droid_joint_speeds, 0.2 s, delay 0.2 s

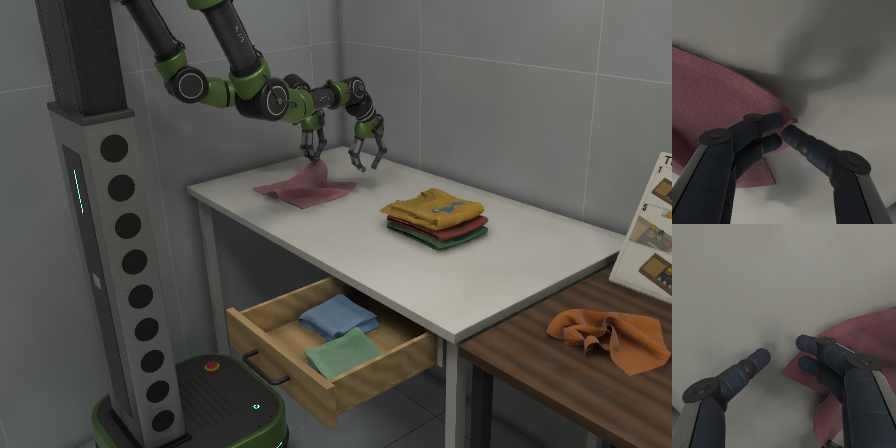R joints -14 19 69 -17 -55 -146, 626 -101 869, -4 6 -100, -97 23 6, 26, tips 0 -22 146, 12 20 147, -12 21 147. L joints -9 16 70 -14 -52 -149, 615 146 847, -5 -9 -99, 96 26 -7, 0, tips 0 7 142, 12 -9 145, -12 -8 145. Torso joints 744. Base. Camera -599 -1566 1479, 55 74 -38, 79 -61 -5

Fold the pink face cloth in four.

[-0.02, 0.04, -0.06, -0.02, 0.01, 0.03, 0.80, 0.000, 0.000, 0.000, 0.000, 0.000, 0.000, 0.000, 0.000, 0.000, 0.08, 0.14, -0.33, 0.14, 0.23, -0.23, 1.00, 0.000, 0.000, 0.000, 0.000, 0.000, 0.000, 0.000, 0.000, 0.000, 0.000, 0.000, 0.000, 0.00]
